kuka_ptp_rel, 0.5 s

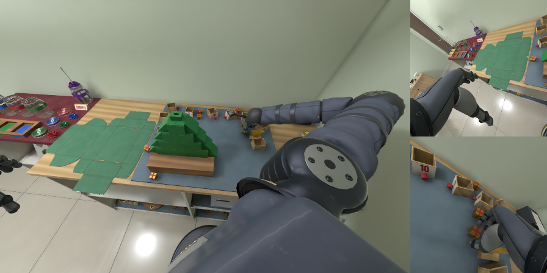R joints 95 100 -128 112 32 -59 100, 354 -582 39, 0 0 -100, 49 -87 0, 24, tips 15 19 125, 15 74 126, 6 43 74, -10 40 66, -22 39 59. L joints 112 56 -90 129 76 -86 74, 460 180 332, 0 0 -100, -100 0 0, 96, tips 15 12 123, 21 -106 124, 4 -106 125, -13 -107 122, -28 -104 102. Torso joints 749. Base. Head -42 50. Camera 108 -52 617, 48 -43 -77, -67 -74 0

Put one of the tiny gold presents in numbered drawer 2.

R: PTP_REL {A1 -0.09, A2 0.26, A3 -0.01, A4 0.21, A5 -0.19, A6 0.02, A7 0.03}
R: GRIP(11.0)
R: SET_thumb({thumb_x -0.1, thumb_y 5.5, thumb_z 0.0})
R: SET_index({index_x 0.2, index_y -7.4, index_z 0.3})
